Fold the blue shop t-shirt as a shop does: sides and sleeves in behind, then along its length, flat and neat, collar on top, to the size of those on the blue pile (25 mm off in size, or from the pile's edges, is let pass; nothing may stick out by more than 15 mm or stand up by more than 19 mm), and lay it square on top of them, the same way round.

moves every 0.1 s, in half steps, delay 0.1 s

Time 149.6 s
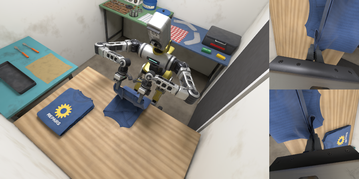C553 R487719411477591465450458425004e449683480 L528719384476591465550542576005e606680374

R507498511 L506498509 B506500500
R503500505 L504500507 B504500500
R503500503
hold
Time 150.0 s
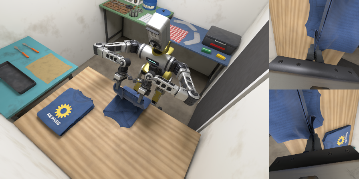C553 R486719411477591465450458425004e447682478 L528719384477591465550542576005e605680372

hold
L500500500
hold
hold
R494512491507500496500 L494512491505500497500
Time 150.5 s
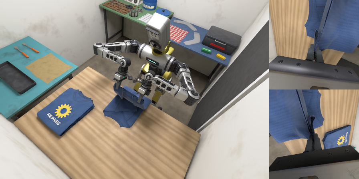C553 R487719412477591465450458425004e447682478 L528719384477591465550542576005e605680372

R487526483512500491500 L487526483512500491500
R484532477514500488500 L484532477516500488500
R484530479514500490500 L484530479514500490500
R484530479514500490500 L486530479514500490500
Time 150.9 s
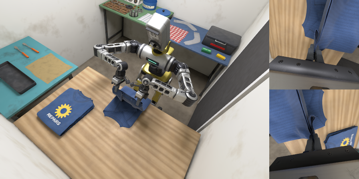C553 R484725407483595475447469421004e448685476 L525725380483595474553531579005e602683372

R484530479514500490500 L486530479514500490500
R484530479514500490500 L484530479514500490500
R487530481514500490500 L484530479514500490500
R484530479514500490500 L484528479514500490500
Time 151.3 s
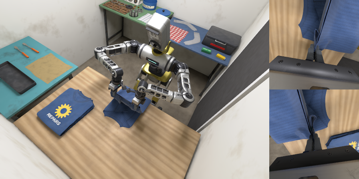C553 R481731403489598484445481419004e449688473 L522731376489598484554519582005e599686372

R484530479514500490500 L487530481514500490500
R487530483514500488500 L487530481512500491500
R488530484512500491500 L487530483512500491500
R488530484512500491500 L488530486512500491500
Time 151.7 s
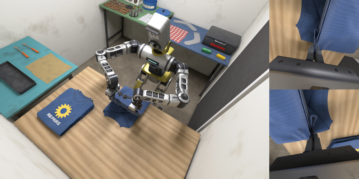C553 R478738398497600496444495417004e452692467 L519738371497600496555505583005e592690373

R490530484512500491500 L490532486512500491500
R490532484512500491500 L490532484512500491500
R488532486512500491500 L490530484512500491500
R488530486512500491500 L488530484513500493500
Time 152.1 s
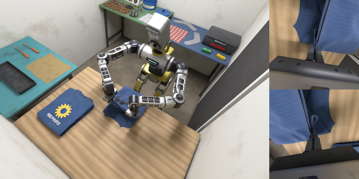C553 R476744395503600504445506417004e455695463 L517744368503600504555494583005e588693374

R490528486513500493500 L490530486513500493500
R494518491509500496500 L494518491507500494500
hold
hold
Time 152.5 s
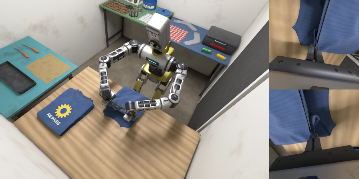C553 R474749393508599512445514418004e459697458 L515749365508599512555486582005e581696376

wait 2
R500500500
hold
R500504498501500498500 L500504498502500500500
R499512496503500497500 L497512497505500497500
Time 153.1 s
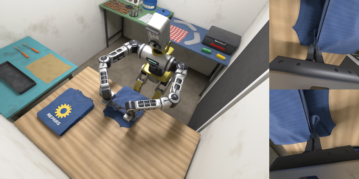C553 R474749393508599512445514418004e459697458 L515749365508599511555486582005e581696376

R497518495507500494500 L497518495507500496500
R496520493507500494500 L496520493507500494500
R496520493507500494500 L496520493507500494500
R496520493507500496500 L495520495507500494500
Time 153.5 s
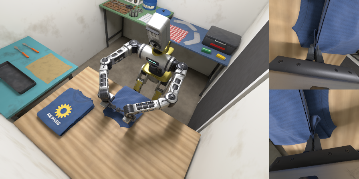C553 R473754391512598517446521419004e463699454 L515753364512598517554479581005e576698378

R494520493507500496500 L494520493507500496500
R494518493507500496500 L496518493507500496500
R497516497505500497500 L497514495505500497500
L498508499501500498500
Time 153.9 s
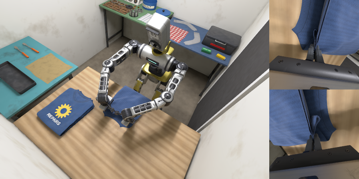C553 R473757390515596522446527420004e468701450 L514757363514596523554473580005e571700382

hold
hold
R500500498501500498500
hold
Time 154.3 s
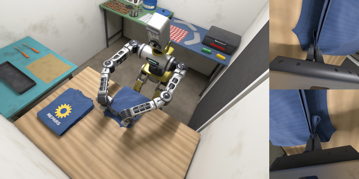C553 R472758390515596522447527420004e468701450 L514758363515596522553473580005e570700382

R500500500
hold
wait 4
R500500500500500500510 L502500500502500500509
R500500500500500500524 L501500498502500500523
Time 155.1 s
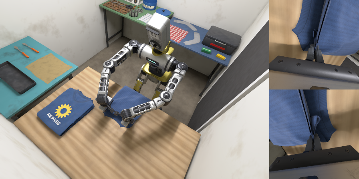C553 R472758390516596523447528420004e469701450 L514758363515596523553473580005e570700382

hold
R500500498502500500500
R497500497500500500500 L497500497498500500500
R494498493497500503500 L494500493496500501500
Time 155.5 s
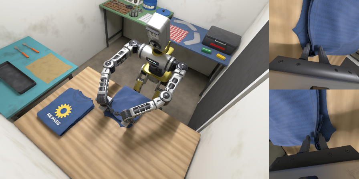C553 R472758390516596523447528420028e469701449 L514758362515596523553472580028e569700382

R488500486493500506500 L491500488493500504500
R487500481490500509500 L487500481490500509500
R486500479488500509500 L486500477486500510500
R484500479486500510500 L484500479486500510500
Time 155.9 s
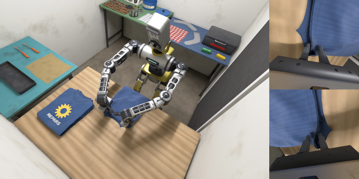C553 R470758387512598518446522419028e469700449 L512758360512598518554478581028e569700382

R484500479486500510500 L485500481488500509500
R484500479488500509500e495488503 L484500479488500509500e505490497
R486500479488500509500e495488505 L484500479486500510500
R484500479485500508500e491496506 L484500479486500510500
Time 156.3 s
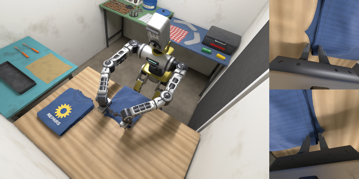C553 R467758382505600507445509417028e468699450 L508758354505600507555492583028e571698381

R485502481487500507500e494504508 L484502479488500509500
R485500481488500509500e494498508 L487498481488500509500
R492486485486500510500e484492512 L492486485486500510500
R494472491484500512500 L494472491486500512500
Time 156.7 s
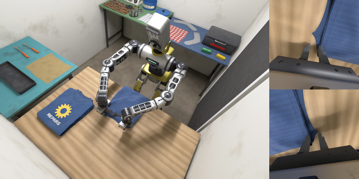C553 R464758378499600499445499417028e467699451 L506758350499600498556502583028e572698380

R495466495484500512500 L495466495484500512500
R497466495486500510500 L497466497484500510500
R497464495486500510500 L497466495486500510500
R500464498486500510503 L497464497486500512503
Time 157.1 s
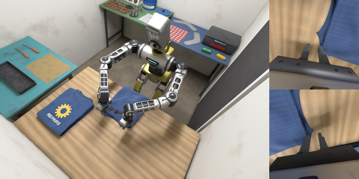C553 R463750376491599486445483418028e461695456 L505750349490598485555518582028e580694376

R506464509486500510500 L506464509488500509500
R516462521487500507503 L516462521489500507503
R519460528489500507500 L519460528489500507500
R519460528491500506503 L521460528489500507503
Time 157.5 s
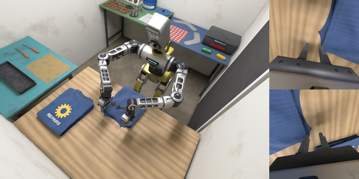C553 R465743378485596477447472420034e456692461 L506743351484596477553528580034e586691374

R521462528491500506500 L521460528491500506500
R519460528491500506503 L519462528492500508503e533474494
R519460528491500506500e487476524 L519460528490500509500e528476495
R519464526491500506500e489476523 L519464526491500506500e524482496
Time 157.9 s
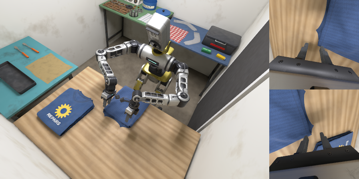C553 R469733385480593468448462423040e451687469 L511733358478592468551539577040e595685372

R510478516495500505500 L512478516
L503494503498500500500
hold
L500500500
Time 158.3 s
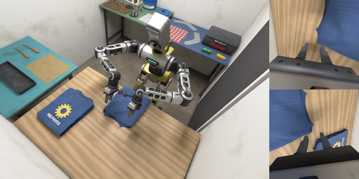C553 R471729388477591465450458424040e450686471 L513729361476591465550542575040e597684372

R502500500
L500500500 B498500506
B494500515
B490500527
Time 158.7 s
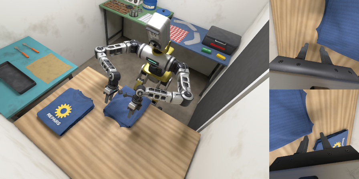C553 R472729387477591465451459424040e451686469 L514729360477591465549542576040e600684374

B487500537
R502500500 L502500500 B484499547
R502500500 B481499556
R502498500 L502500501 B478499563
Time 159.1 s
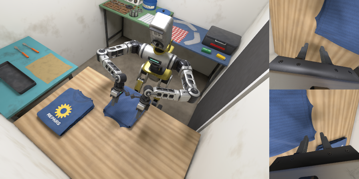C553 R486729383481591463458459419040e456686462 L530729360481591463541542581040e613684381

B475498569
L502500500 B474498573
B473498577
R502500500 B473498578
